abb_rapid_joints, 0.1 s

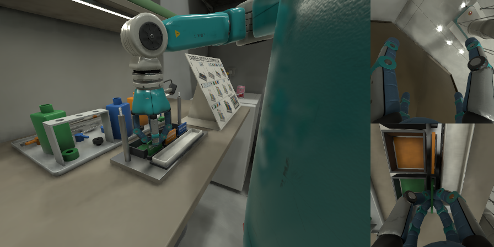R joints 63 80 -69 130 -98 82 107, 351 -323 56, 3 -7 -100, -74 67 -6, 3, tips 0 -8 123, 8 0 123, 0 8 122, -9 0 122. L joints 85 96 -58 114 -66 103 -48, 358 397 277, 0 0 -100, 0 -100 0, 126, tips 0 73 123, 73 0 123, 0 -73 123, -73 0 123. Torso joints 476. Base. Head -60 20. Camera 124 -80 219, 47 -81 -35, -86 -51 0
T_ROB_R: MoveAbsJ [63.0,79.6,-69.0,129.9,-98.0,82.0,107.5], vmax, fine, tool0;
T_ROB_R: g_MoveTo 3.3;
T_ROB_R: Set_thumb [0.0,-8.4,122.9];
T_ROB_R: Set_index [8.3,0.0,123.0];
T_ROB_R: Set_middle [0.0,8.3,122.4];
T_ROB_R: Set_ring [-9.2,0.0,121.7];
T_ROB_L: MoveAbsJ [84.7,95.8,-58.2,113.8,-66.2,103.0,-48.2], vmax, fine, tool0;
T_ROB_L: g_MoveTo 126.1;
T_ROB_L: Set_thumb [0.0,72.7,123.1];
T_ROB_L: Set_index [72.8,0.0,123.1];
T_ROB_L: Set_middle [0.0,-72.8,123.1];
T_ROB_L: Set_ring [-72.8,0.0,123.1];
Set_torso [475.7];
Set_base [0.0,0.0,0.0];
Set_head [-59.5,20.5];

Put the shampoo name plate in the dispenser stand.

T_ROB_R: MoveAbsJ [61.5,81.3,-68.4,129.8,-97.2,78.9,105.0], vmax, fine, tool0;
T_ROB_R: g_MoveTo 0.0;
T_ROB_R: Set_thumb [1.0,2.6,116.9];
T_ROB_R: Set_index [-9.7,-2.0,111.2];
T_ROB_R: Set_middle [2.0,-6.6,113.7];
T_ROB_R: Set_ring [3.0,-2.0,114.0];
